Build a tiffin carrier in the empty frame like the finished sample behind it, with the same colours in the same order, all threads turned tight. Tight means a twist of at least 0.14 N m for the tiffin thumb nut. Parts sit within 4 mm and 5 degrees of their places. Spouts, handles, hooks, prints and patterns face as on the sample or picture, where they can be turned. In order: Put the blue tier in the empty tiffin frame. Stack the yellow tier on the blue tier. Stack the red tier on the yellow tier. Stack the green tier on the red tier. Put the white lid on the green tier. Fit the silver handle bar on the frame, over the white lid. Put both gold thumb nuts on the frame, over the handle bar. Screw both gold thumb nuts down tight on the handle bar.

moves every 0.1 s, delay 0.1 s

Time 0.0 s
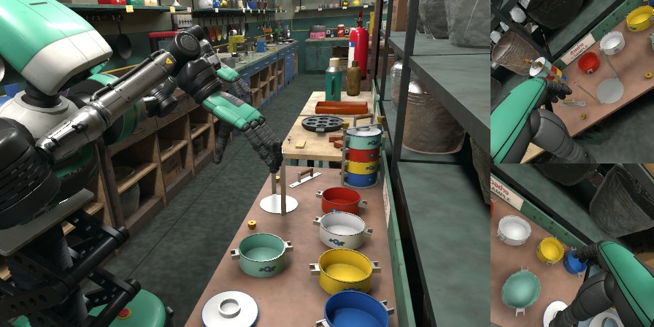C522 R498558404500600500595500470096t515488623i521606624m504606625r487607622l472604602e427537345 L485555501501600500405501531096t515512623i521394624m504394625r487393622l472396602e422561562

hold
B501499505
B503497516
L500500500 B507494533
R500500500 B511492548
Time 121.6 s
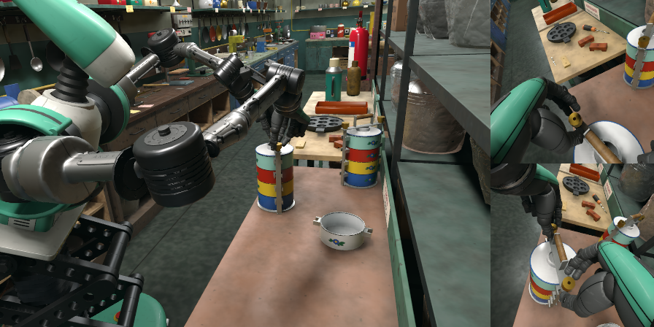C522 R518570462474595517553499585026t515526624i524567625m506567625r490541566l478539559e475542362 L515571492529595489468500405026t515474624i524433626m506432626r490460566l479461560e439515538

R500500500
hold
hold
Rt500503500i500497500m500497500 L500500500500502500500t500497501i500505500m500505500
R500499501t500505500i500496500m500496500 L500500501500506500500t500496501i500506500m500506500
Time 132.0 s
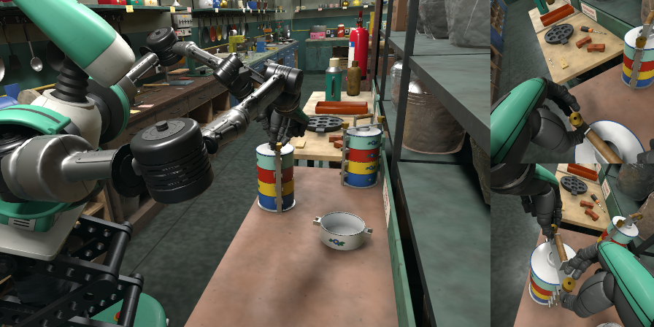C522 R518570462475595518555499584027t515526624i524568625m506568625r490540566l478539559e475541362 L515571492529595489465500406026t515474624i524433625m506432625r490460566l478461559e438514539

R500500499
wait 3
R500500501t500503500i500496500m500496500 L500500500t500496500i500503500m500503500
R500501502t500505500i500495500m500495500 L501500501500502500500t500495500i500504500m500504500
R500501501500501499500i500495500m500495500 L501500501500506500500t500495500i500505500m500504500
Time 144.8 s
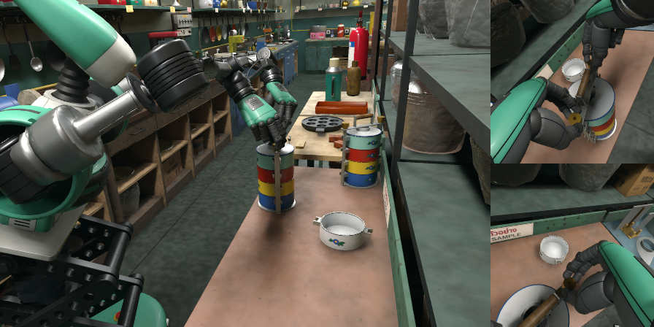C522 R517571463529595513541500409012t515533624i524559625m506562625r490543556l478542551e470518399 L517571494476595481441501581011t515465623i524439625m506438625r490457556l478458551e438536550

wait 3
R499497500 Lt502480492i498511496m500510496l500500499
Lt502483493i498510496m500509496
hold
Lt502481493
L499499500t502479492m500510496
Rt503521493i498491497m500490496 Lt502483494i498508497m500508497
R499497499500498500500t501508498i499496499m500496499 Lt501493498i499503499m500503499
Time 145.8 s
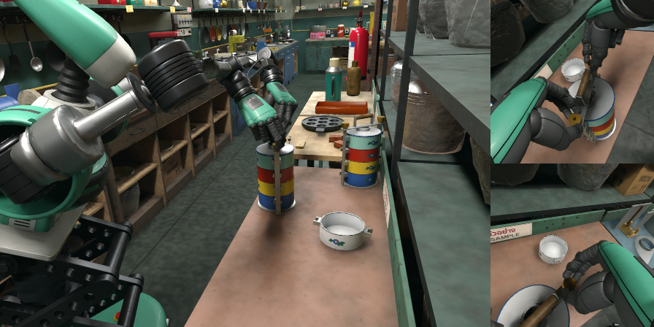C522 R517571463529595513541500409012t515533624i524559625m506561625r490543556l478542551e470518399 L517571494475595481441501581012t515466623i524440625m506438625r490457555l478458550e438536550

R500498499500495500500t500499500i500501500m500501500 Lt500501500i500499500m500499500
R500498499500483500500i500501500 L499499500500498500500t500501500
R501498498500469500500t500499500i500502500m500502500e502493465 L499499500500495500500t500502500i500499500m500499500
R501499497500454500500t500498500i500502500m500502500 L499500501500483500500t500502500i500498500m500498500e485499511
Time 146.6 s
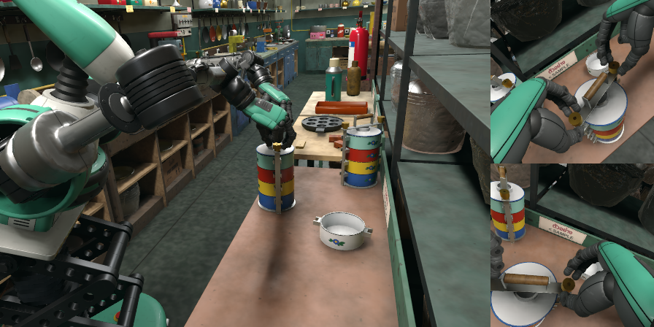C522 R517570463506595531598499483026t515526624i524566625m506567625r490542559l479540554e470520368 L517571494488595472408500539022t515471624i524434625m506433625r490457555l478458550e426532557

R503500500500454500500r500499504l500500502e498521467 L497499499500454500500r500501502l500501503
R503500500501454500500i499501500l500500502 L498499499500454500500r500502506l501502506
R503500500501455500500r500500502 L498498498500453500500t500502500i499499500m500499500r500501504l500500504
R503501500501456501500r500500502l500500502 L498499498500450500500r500502506l500500502e514476482
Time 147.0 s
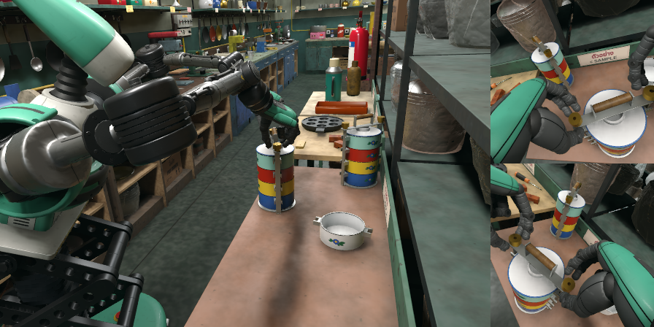C522 R517570462487595528589499545026t515526624i524567625m506567625r490540563l478539556e470529358 L516571493507595470403500476024t515473624i524434625m506433625r490459560l478460555e422523556

R503500502501458501500r500500502e511533507 L499499498500448500500r500501505l500500502
R502500502501467500500r500500502l500500502 L499499498500447500500
R500500501501479499500 L499499498501449500500e536481462
R499499500500490499500 L498498498501461500500r500500501l501500502e531495472
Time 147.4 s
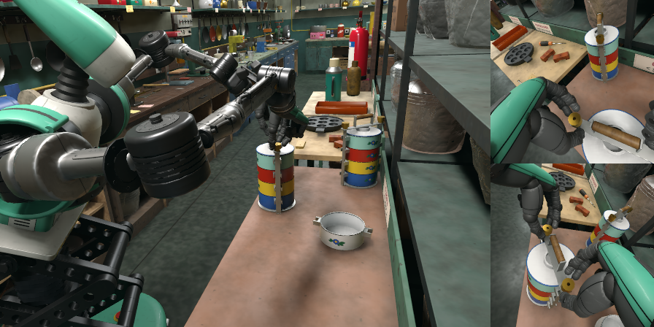C522 R518570463476595520560498580027t515526624i523567625m506567625r490540565l478539558e474539361 L517571493526595481442500418026t514474624i523433625m506433625r490460565l478460557e432514544

R499500500500496500500l501500501 L499500498500475501500e523506484
L500500500500488501500
Lt501500501l500501501
hold
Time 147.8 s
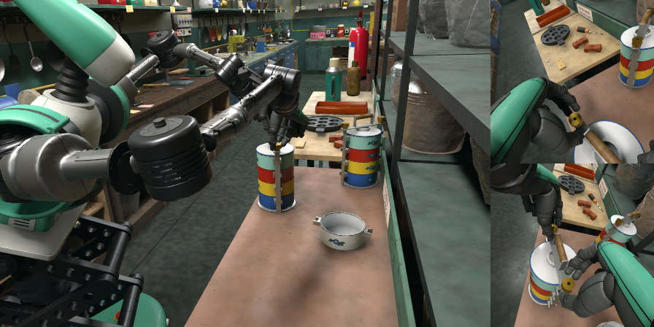C522 R518570463475595519557498582027t515526624i523567625m506567625r490540566l479539559e474539361 L517571493529595488463500407026t515474624i523433625m506433625r490460566l479460559e438515540

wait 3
R500500500
R500501500 L500500500
hold
hold
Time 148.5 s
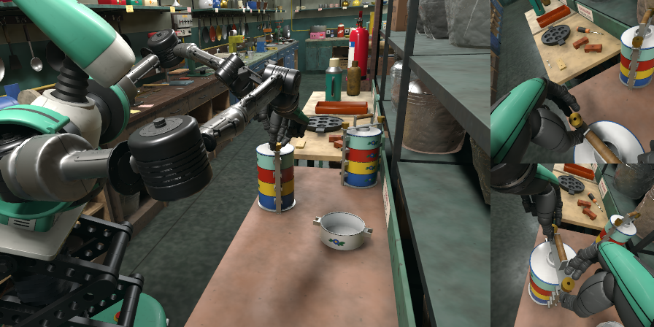C522 R518570463476595519557498582027t515526624i523567625m506567625r490540566l479539559e474540361 L517571493529595488462500407026t515474625i523433625m506433625r490460566l478461559e438515540

L499500500
hold
Rt500505500i500496500m500495500 Lt500494500i500504500m500504500
L500499500500501500500
R499500500500501500500i500495500m500495500 L500499500500504500500i500504500m500504500
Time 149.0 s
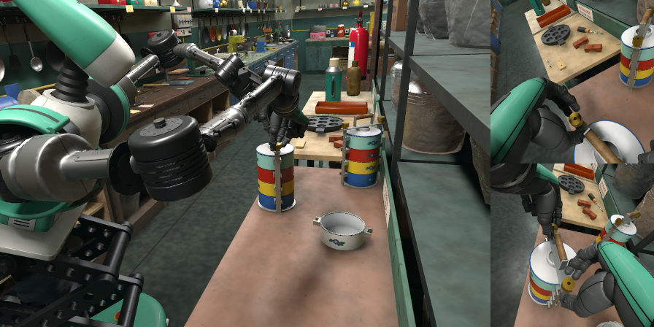C522 R518570463476595519557498582022t515528624i523566625m506565625r490540566l479539559e474540361 L516571493529595488462500407022t515471625i523435625m506434625r490460566l478461559e438515540

Rt500504500i500495500m500495500 L500499500500509500500t500495500i500504500m500504500
R499499500500504500500t500499500i500495500 L500499501500516500500i500505500m501500500
R499499499500508500500t501510497i500496498m500495497r500500499l500500499 L500500502500525500500t500493498i500503499m500502499
R499499499500516500500t503522492i499492496m499491495r500500497l500500497 L500500502500535500500t502480492i499508497m500508496r500500498l501499498e475516529
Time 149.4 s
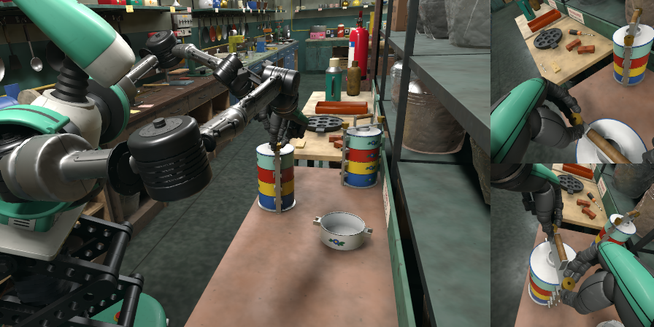C522 R518570463476595520560498580016t514529625i524561626m506560626r490540566l479539559e474539360 L517571493526595484448500415016t515468625i524438626m506436625r490460566l478461559e434517545

R498499499500526500500t504531487i498488495m499487493 L501500502500543500500t503470486i498513494m499514493r500500497
R498499499500535500500i498487495r500500497 L501500503499548500500t503469485i497515494m499515493l501500497
R497499499500542500500t504530486i497485494m499486493r500500497l501501498 L501499503499549500500i497515494m499516493r500500497l500500498
R497498499500540500500l501501498 L502499502499542499500t503470485i497516494r500500497l500500498e487522515
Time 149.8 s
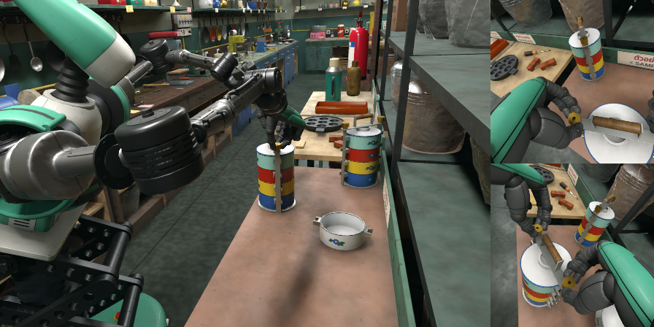C522 R517571462485595528586499551012t515534623i524561625m506560625r490540562l479539556e471532358 L517571493512595472408499460012t516465624i523438625m506437624r490460563l479461557e423525556

R498498500500530500500t504529487r500500497l501501498 L502499502499529499500r500500497l500500498
R499498500500520500500i497484494r500500497l500500498 L501499501499520499500t503469485r500500497l501499498
R499499499500516500500t503522491i498487495m501489495l500500498 L501499500500516500500l500499498
R499498499500515500500t502520493i499489496m501491496r500501497l500500498 L501499501500515500500r500499497l500499498
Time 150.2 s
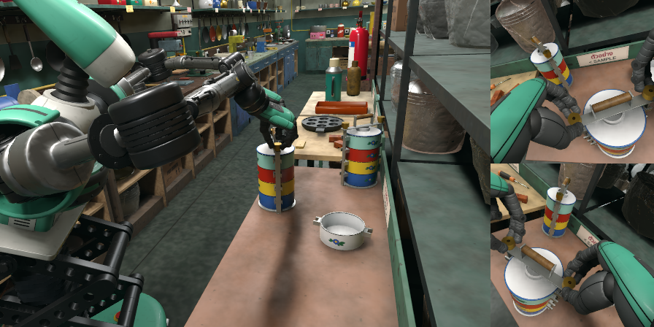C522 R517571463497595531599499514012t515534623i523561625m504559624r491540559l479540553e471527361 L517571493501595469400501499012t516465624i523438625m506438624r490460560l479460554e422530558

R499498500500515501500m501491496l500501498e500491511 L501499501500515500500
R499498500500518501500 L500499501500518500500l500499498
R497499500500528501500r499501499 L501500501500528501500t502469485r499499499
R497499500500539500500e502485538 L501500500500539501500t502471486i498515494
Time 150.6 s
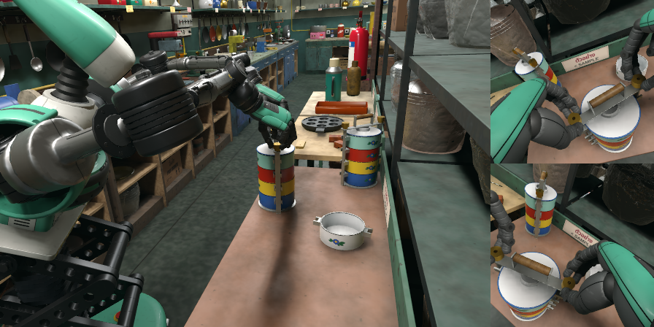C522 R517571463504595532599500490012t515533624i524561625m506559624r491541557l479541551e472523368 L517571494493595470403500523012t516465624i523438625m506438624r490459557l478459552e425532558

R497499501500546500500t502522491i497488496r499502499 L502500500499544500500t502469486i498516494
R497498502500548500500t503526489i497487495m500489495 L502499500499542500500r500499499
R497498502500547500500t503529487i497485494m500487494e498495554 L501499499500533500500
R498499501499543500500t503530486i498484494m500487493 L500499499500522500500
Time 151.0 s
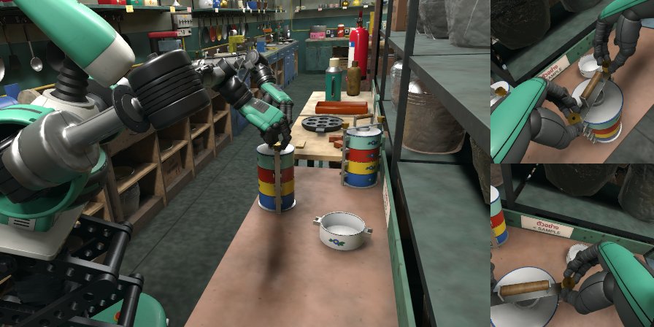C522 R517571463521595524574501433012t515533624i523561625m506559625r490543556l478541551e473520388 L517571494478595478431501572012t516465624i523439625m506437624r490458556l478458551e436535551

R498498501499532500500m499486493 L499499499500511500500
R498498501500521500500 Lt501476490i499512496m500513495r500499499l500500499
R498498500500510500500t504529487 Lt501480492i499511497m500511496
Rt504527488i497485494m499486493
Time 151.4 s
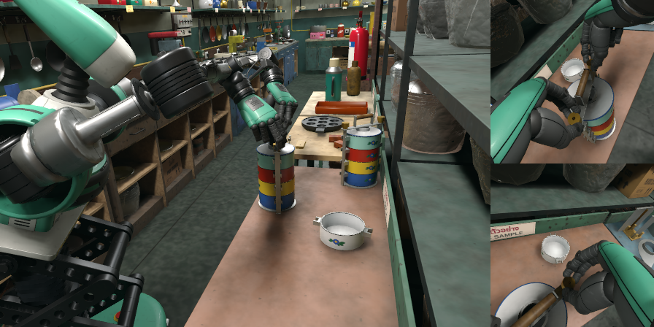C522 R517571463529595513541500409012t514534623i525561625m506560625r490543556l478541551e472521399 L517571494476595482442501581012t515465624i524439625m506437625r490457556l478458551e438536550

Li498510496
Rt503519492i497490496m500490495l500501499 Lt501481492i498510496
Rt503516494i497491497m501492496
hold
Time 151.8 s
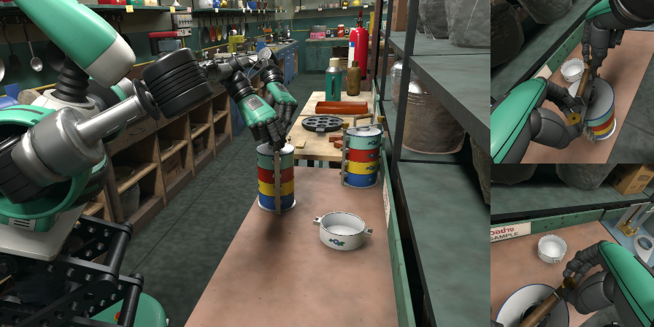C522 R516571463529595513540500408013t514533623i524561625m506560624r490543556l478542550e472521399 L517571494476595482442501581013t515466624i524439625m506437625r490457555l478458550e438536550

Rt503519493 Lt502478492m500512495
R499497500t503521492i498489496m500491496
hold
hold
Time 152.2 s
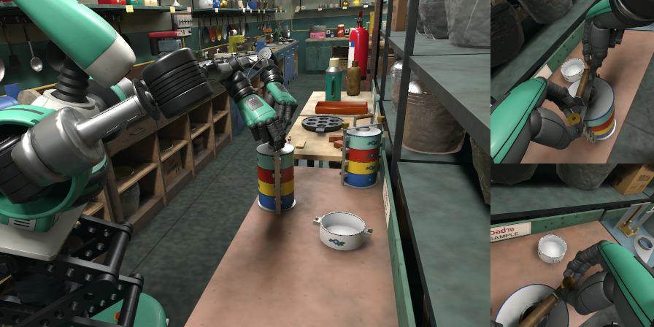C522 R516571463528595513540500408013t515533623i524561625m507560625r490543556l478542550e472521399 L517571494476595482442501581013t515466624i524439625m507437625r490457555l478458550e438536550

R499497499m499491496
hold
R499497499501499499500t501511497i499494498m500495498 Lt501488497i499505499m499506498
R499497499501498499500t501500500i501500500m501500500 L499498500t500501500i500501500m500501500
R500497499500489500500t500499500i500501500m501501500 L499498500500499500500i500499500m500499500
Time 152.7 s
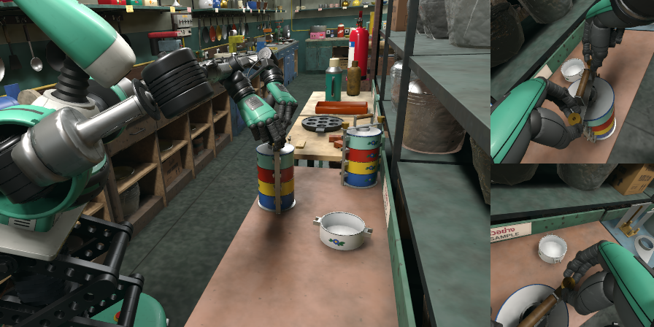C522 R516571463529595514542501409014t515532624i524562625m507560625r490543556l478542550e472521398 L517571494476595482442501581014t515467624i524439625m506437625r490457555l478458550e438536550

R501498498500475500500t500499500i500502500m500502500 L499499500500497500500t500501500i500498500m500498500
R501498497500459500500t500499500i499502500m500502500e502493455 L499499500500488500500t500501500i500498500m500498500
R501499497500447500500t500498500i500502500m500503500 L498499500500475500500t500502500i500497500m500497500e478500516
R502500497500443500500t500497500i500503500m500504500 L497499500500463500500t500503500
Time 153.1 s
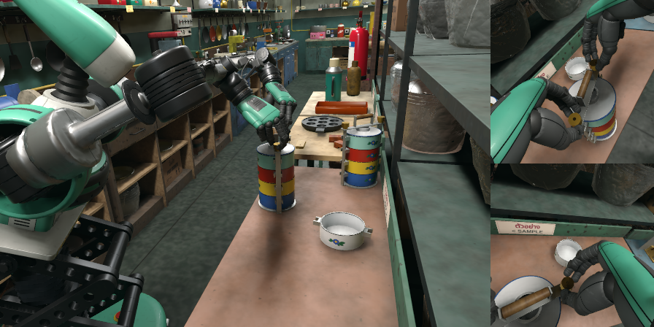C522 R517570463519595526581500441019t515530624i524564625m507563625r490543556l478542550e472519382 L517570494479595478429500570019t515469625i524436625m507434625r490457555l478458550e434535553

R502501498500447500500i500502500e498515442 L497501501500456500500t500504500m500499500r500501501l500500501
R503500499500451500500t500498500m500503500r500499502l501498503 L498498500500454500500r500502504l501502502
R502499500501453500500r500498506l501498506 L497498499500454500500i500499500l501502505
R502501500501454500500t500499500i500501500r500498504l500498504e498521471 L497499498500454500500r500501507l500501503
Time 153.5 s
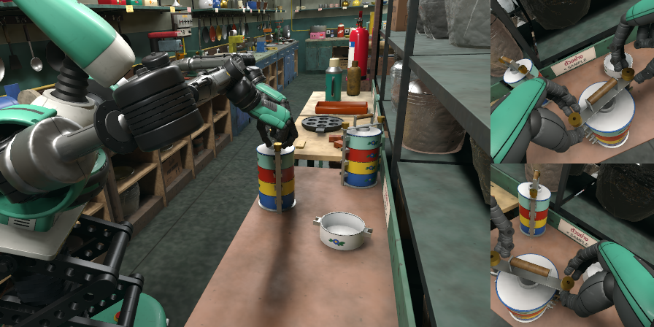C522 R517570463498595531600499508024t515527624i524566625m507567625r490542558l479541553e471526362 L517571494495595470401500515024t514473625i524434625m507433625r490459558l478460553e423530558

R503501500501455500500r500499506l501498503 L497499498500454500500i500499500r500501505l500499504
R503501501500456500500r500499505l501498503 L498499499500451500500r500501504l501501504
R503500501500457501500 L498499499500448500500r500500502l501501504
R502499501501464500500 L498499498500447499500r500500502
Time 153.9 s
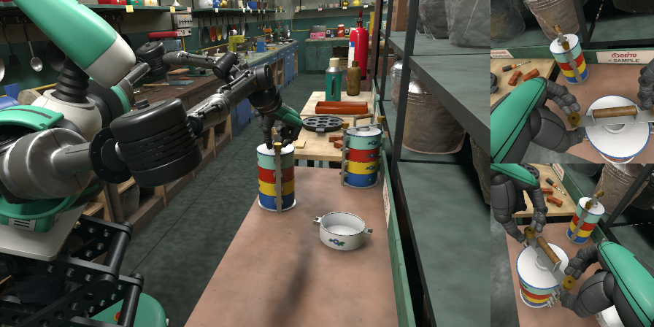C522 R517570463481595524577499564025t515527624i524567625m507567625r490540565l479538558e472535358 L516571493515595472413499450025t514473625i524433625m507433625r490460564l479461558e425521553

R501500501501474500500r500500501l500500501 L499499497501447500500
R500500501501485500500r500500501 L499499498501456500500e532482464
Rl500501501 L499499498501470500500e525497477
L499500499500484501500
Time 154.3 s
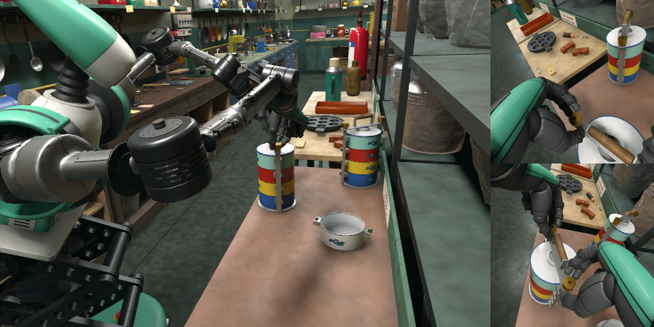C522 R518570462475595520558498581026t515527624i524567625m507567625r490540566l479538559e474540361 L516571493529595486456500410025t514473625i524433625m507433625r490460565l479461559e436514541

hold
Lr500500501l500500501
L500499500500500500500
hold
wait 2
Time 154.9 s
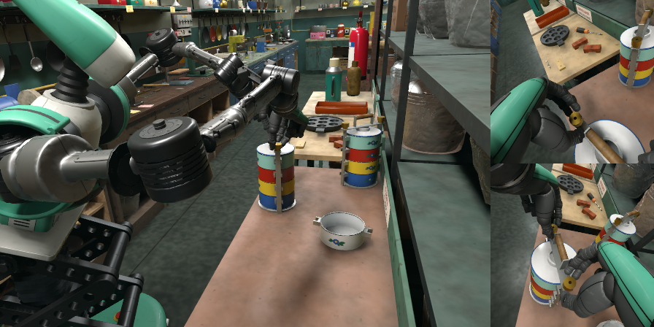C522 R518570463475595520558498581026t515527624i524567625m507567625r490540566l479539559e474540361 L516571493529595487461500408025t514473625i524433625m507433625r490460566l479461560e437514540

R500500500
hold
R500501500
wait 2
R501499500t500502500i500497500m500497500 L500500500500501500500t501496500i500503500m500503500
R501500501t500503500i500495500m500495500 L500500501500502500500t501494500i500504500m500505500
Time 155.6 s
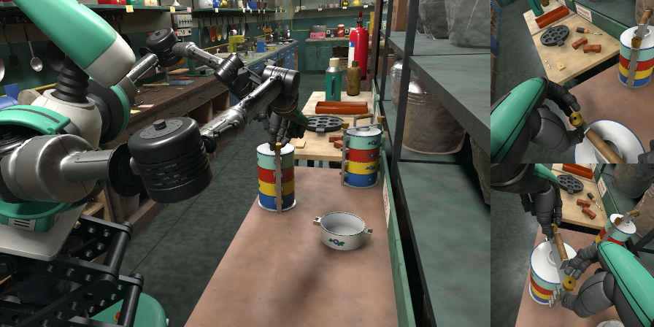C522 R518570463475595520558498581025t515527624i524567625m507567625r490540566l479539559e474540361 L516571493529595487461500408024t515472625i524434625m507434625r490460566l479461560e437514540

R501500501499501500500 L500500502500506500500i500504500m500505500
R500500501499502500500t500503500i500495500m500495500 L500500502500511500500t500495500i500505500m499500500
R499499500500506499500i500495500m500496500 L500500501500521500500t500494498i499503499m499503498e486510519
R499499499500511499500t500499500i499500500m499500500 L500500501500530500500t502481493i498508497m499509496r500500497l500500498
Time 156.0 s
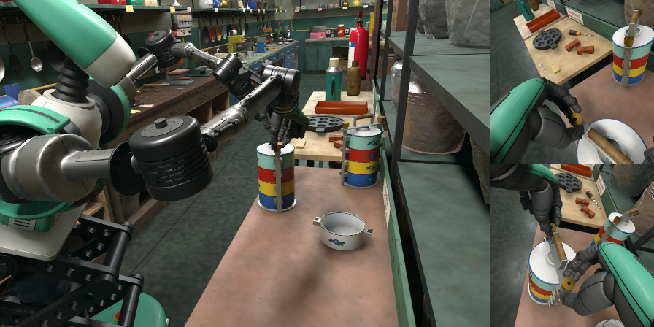C522 R518571463476595520561499579017t515530624i524561626m507562626r490540566l479539559e474539361 L517571493526595483447500415016t515468625i524437626m506437625r490460566l479461560e434516544

R499499499500521500500t501511497i499495498m499495497r500500499l500500499e494485491 L500500502500540500500t503472487i497513495m500514494l501500497
R498500499500530501500t503524491i498489495m499488494r500500497l501500497 L501499502500545500500t503468485i497516494m500515493r500500497
R497499498500538500500t503528489i498487495m499487494 L501499502500548500500t502470485r500500497l501499497
R497499499500543500500t504530487i498485494m499485493r500500497l501501497e494472504 L502499502499547500500t502470486i498516494m499515493r500500497e483525519
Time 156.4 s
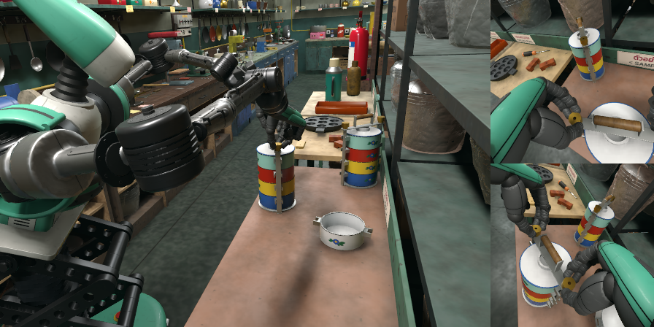C522 R518571463485595527586499551013t515533623i524560625m506561625r490540564l479539557e472532358 L517571493512595472408499460012t516465623i523438625m506438624r490460563l479461556e424523555

R497499499500546500500r500500497l501501498 L502499502499547499500r500500497l500500498
R497499500501547500500t505530487i497484494m500484493l500500498 L503500502499547499500r500500497l500500498
R497498501501547500500r500500497l500500498e502479535 L503500502499547499500
R497498501500547500500l500500498 L503500501499546500500r500499497l500499498
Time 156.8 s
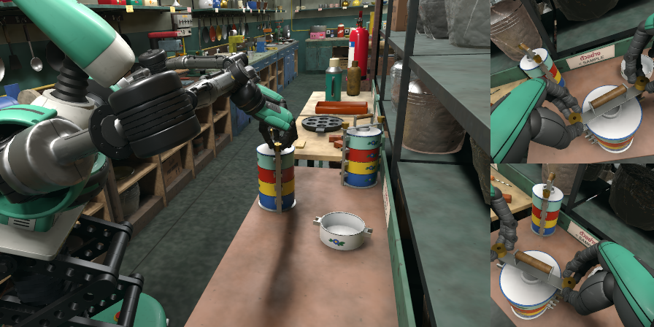C522 R517571463504595532599499489011t514534623i524560625m506560625r490540560l479540554e471523366 L517571494493595470403500524011t517464624i524438625m505439624r490460559l479460554e424531558

R498499501500548501500t505528488r500501497l500501498e501483549 L503499500499545500500
R498499502500549501500t506527489m499486493l500501498 L502499499500543500500
R497499502500547500500t506525490i497486495r500501498 L501499499499535500500t499470486m500514494r499499499l500499499
R497499502499543500500t507524490i497487495m500487494r500501498l500501499 L500499499499524501500t498471486m500513494
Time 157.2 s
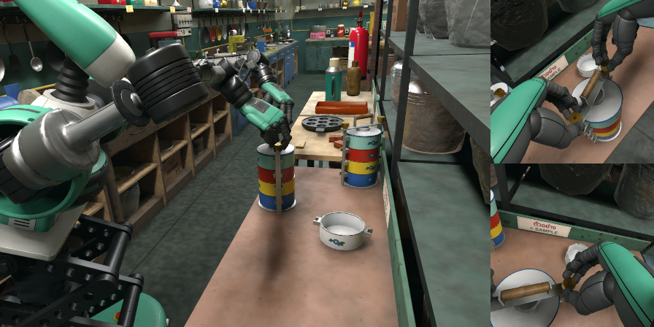C522 R517571463522595523571500430011t512534623i524558625m505560625r490541558l478541552e472518387 L517571494478595479432501573010t519464624i524438625m505440624r490459557l479459552e435535552

R498499501500534500500t508523491i497488495e497503541 L499499499500513500500t496479491i497512496m501509497r500499499l500499499
R498499501500524500500t509522492m501488495r500501499 L499499499500506500500t496476489i497513495m501510496r500499499
R499499500500513500500t510521492i497489495r499502499 Lt497473487i497515494m501512495
R499499500500505500500t510520493i497490496 Lt497472487i498516494r500499499
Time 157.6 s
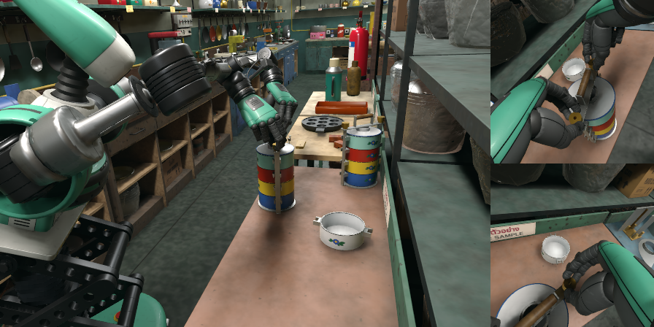C522 R517571463529595513542500409011t510534623i524558625m507561625r490542556l478541551e471520399 L517571494476595481441501581011t518464624i523438625m506439624r490458556l478458551e438536550

Rt511520493 Lt497472486
Lt496472486
Rt510518494i498491496m499488495 Lt498475488i497514495m500512495
R500499500t505508498i499496499m499495498 Lt498488496i498506498m500505498
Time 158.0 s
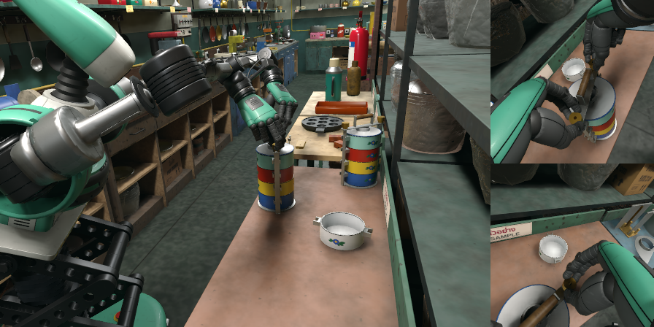C522 R517571463529595513541500409012t510533623i524559625m507561625r489543556l478542551e471520399 L518571494476595481441501581011t518465623i524438625m506439624r490457556l478458551e438536550

Rt500499500i500501500m500501500 Lt501500500i500499500m499500500
Lt500501500m500499500
R500499499500499500500t501498500i500502500m501501500 Lt500501500i500499500m500498500
R500499499500497500500t501498500i500502500m500502500 L499499500500499500500t499501500i500498500m501497500
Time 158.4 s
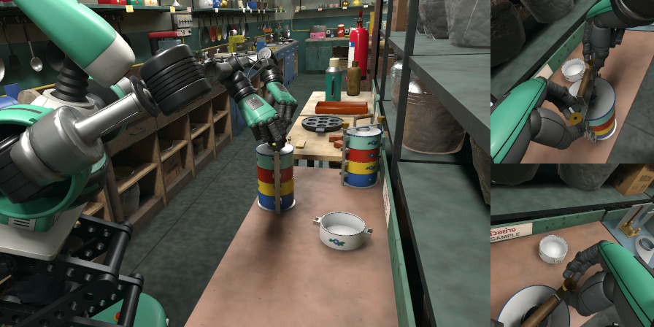C522 R517571463529595513542500409016t509531623i524561625m507563626r489543556l478542551e471520399 L517571494476595481441501581015t519467624i525436625m506438624r490457556l478458551e438536550

R500499500500494500500t501497500i500504500m500504500 Lt499503500i500496500m500495500
R501500499500479500500t503495501i500506500m500505500r500498504l500499502 L499499500500497500500t497507500i500495500m501494501r500502504l501502502
R502500498500459500500t504497501r500499503l501498505e503494454 L499500500500494500500t497506500m500495501r500501503l501503503
R502500496500446500500m500501500r500498507l500499504 L499500500501479500500i499500500m500499501r500502507l501502506e482499513
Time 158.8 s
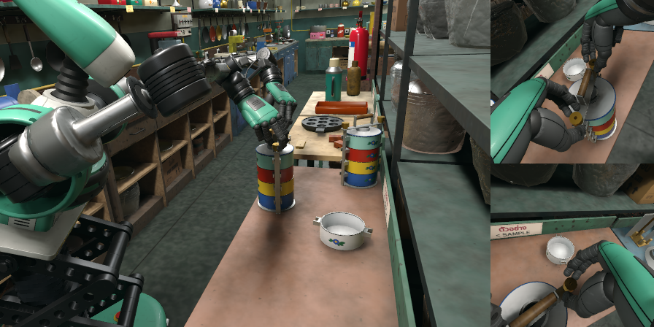C522 R517571464524595521566500425026t512527624i524566625m507568626r490542559l478540553e472519389 L517571494476595480437501578026t517473624i524431625m506432625r490459558l479460553e437535551

R501499496500444500500r500500504 L498499500501460500500r500501504l500501505
R501499498501448500500t501500500r500500504l501499503e498512442 L497499501500450500500t499500500e461478517
R502499500501452500500r500500502 L497498500499451499500r500500502l500500502
R502499499501456500500r500500502l501499503 L497498499499454500500l500500502
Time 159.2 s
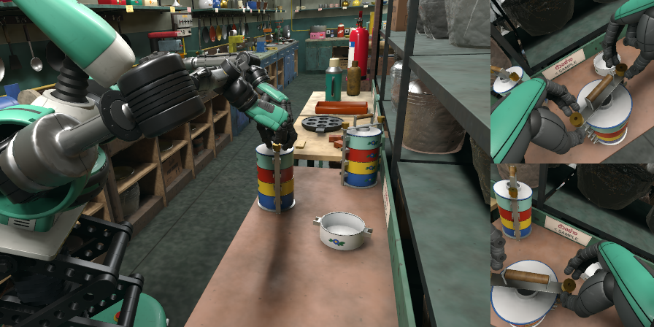C522 R517571463504595531599500489026t514527624i524567625m507567626r490541564l479539557e471522367 L517571494491595470404500528026t515474624i524432625m506433625r490460563l479461558e424528557

R503500499500456500500r500500502 L497498498499458500500r500500502
R503500500500454500500r500500501e500520480 L498499499500463500500r500500502
R503500501501454500500r500499501l500500501 L499499499500468500500
R503498501502456500500 L499499499500475500500e505488492
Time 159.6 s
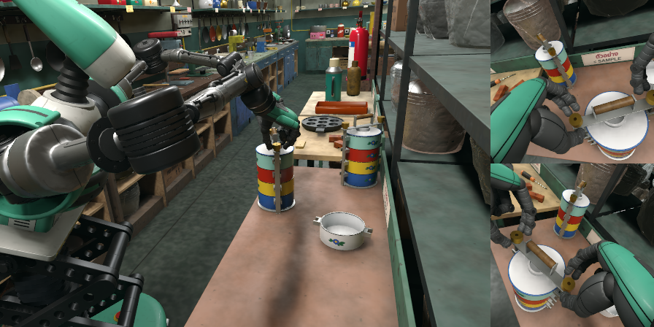C522 R518571463485595527587499549026t514527624i524567625m507567626r490541565l479539559e471531358 L517571494508595469403500476026t515474624i523432625m506433625r490460565l478461559e421520555

R503500501501462500500 L499500500500483500500
R502500502501472500500 L500500500500491500500
R500500502501482500500
R500499500500491500500
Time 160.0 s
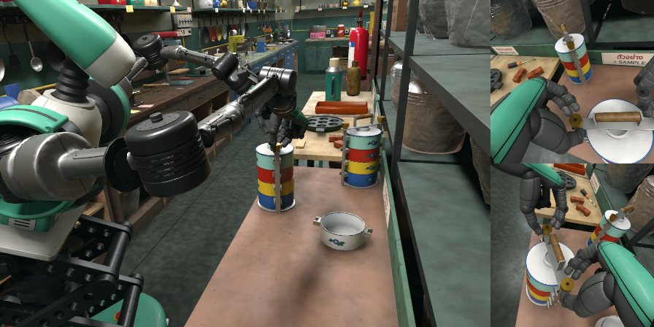C522 R518571463475595520560499580026t514526624i524567625m507567626r490540566l478539560e474539361 L517571494512595471408500461026t515474624i523432625m506433625r490460565l478461559e422518553

hold
hold
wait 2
R498499500i500499500m500498499 L499499500m500501500
R497499499t501504500i500495500m500494499 L498499500500501500500t500496500i500504500m500505500
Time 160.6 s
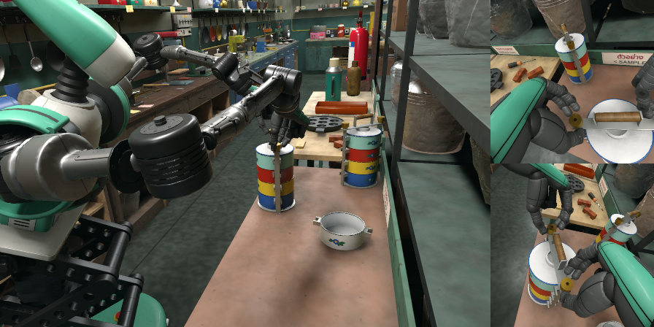C522 R518571463475595519557499582026t514526624i524567625m507567626r490540566l478539560e474539362 L517571494512595471408500461026t515474624i523432625m506433625r490460565l478461559e422518553

R498499499500501499500m500494500
R499500500i500495500 Lt500496500i500504500m500505500
Rt500503500i500495500m500495500 Lt500497500i500504500m500505500
Rt500498500i500495500m499500500 Lt500497500i500504500m500500499
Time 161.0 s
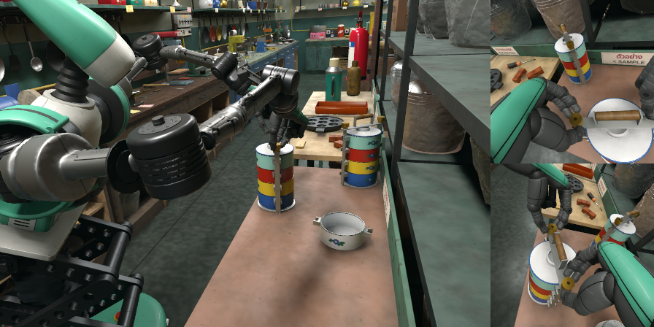C522 R518570463476595519558498581017t515530624i524562625m507562626r490540566l478539560e474539361 L516571494512595471408500462018t515470624i524436625m506437626r490460565l478461559e422518554

Rt500499500i500498500m500499500 L499500499500501500500t500501500i500504500m500499499
R499500500500501501500t501513496i498495498m499494497r500500499l501500499 Lt501489497i499504498m500507497r500500499l500500499
R499500499500505501500t503525491i497489495m499488494r500500497l501500497 L499500500500504500500t502479492i498509496m500513495r500500497l501500497
R499499499500509500500i498488495m499488494 L500500500500509500500t502480493m500511496
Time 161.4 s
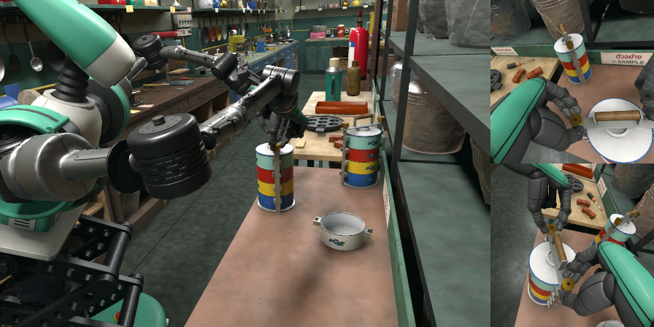C522 R518571463475595519559499581015t515530624i524559625m506560625r490540565l479539559e474538361 L516571494512595471407500463015t516468624i524438625m506439625r490460565l478461559e421518554

R499499499500516499500r500500497l501500497 L501499500500517500500t502478491i499511496m499512495r500500497l501499497
R499499499500523500500r500500497l501501497e493483491 L501499500500523500500r500500497l501499497
R499499499501526500500 L501499501500526500500t501478491
R498499499500525500500t504524492i497489496m500488495r500500497l500500498 L501500500500525500500t500477491r500500497l500500498
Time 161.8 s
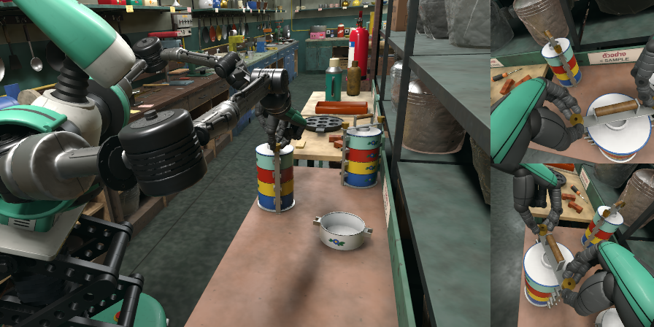C522 R517571463481595525577499564012t513532623i524558625m505559625r490540561l479539555e472533358 L516571494504595469401500487013t517467624i524438625m505440624r491460561l479460555e420522556

R499499500500519500500t507527490i497488495m500486494r500501497l500500498 L501500500499519500500t499474489i497513495m500512495l500500498
R500499500500512500500t509529488i497486494m500484492l500500498 L500499500499512500500t498470487i497515495m500513495r499499497l500500498
R500499500500506500500t511530487i497486494m499482491r500501498l500501498 L499499500500506500500t498469486i497516494m500513494l500499498
Rr500501498 Lt497469486
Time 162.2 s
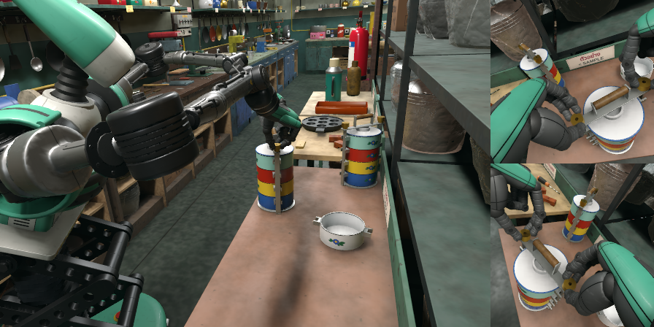C522 R517571463487595529590499544011t510533623i525557625m507560625r490541558l479540553e471530358 L517571494497595469401500511012t520467624i524438625m505441624r490459558l479460553e421525557

R500499500l500501499 Lr500499499l500499499
Ll500499499
Rt513530487i496486494r500501499l500501499 L499500500499501500500
R500499500501504500500 L500500500499504500500t496470486r500499499
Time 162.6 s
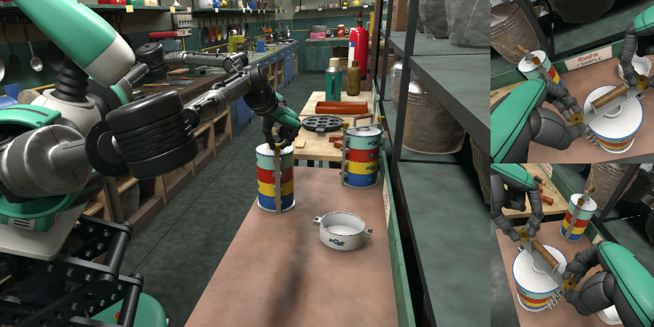C522 R517571463487595529590499544010t510534623i525557625m505560625r490542557l478541551e471530358 L516571494497595469401501512012t520467624i524438625m505441624r490458557l478458551e421525557

R500499500501508500500e498492501 L500500500500508501500
R499499500500512500500 L500500500500512501500
R499499500500513500500 L500500499499514501500t494470486r499499500
R499499500500511500500t514530487i496485493r499501500 L499500500499512500500
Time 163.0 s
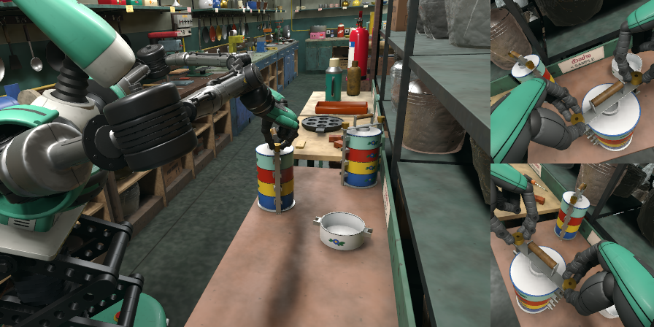C522 R517571463491595531595499531010t510533623i524557625m505560625r490542556l478541551e470527359 L517571494493595470403501526012t520466624i524438625m505442624r490458556l478458551e423527557

R500499500500507500500 L499500499500508500500
R500499500500504500500
hold
Rt515531486 Lt493470486
